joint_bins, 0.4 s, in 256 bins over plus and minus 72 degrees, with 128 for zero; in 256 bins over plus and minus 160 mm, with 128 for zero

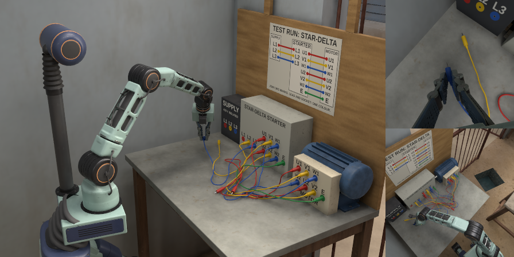R joints -23 33 7 84 16 45 -47, 563 358 86, 16 37 -92, 91 -41 -1, 12. Torso joints 213. Base. Camera -121 -1508 949, 29 87 -38, 95 -32 -1

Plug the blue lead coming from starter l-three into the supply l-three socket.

103 141 101 107 119 125 195 0 128 128 128 128
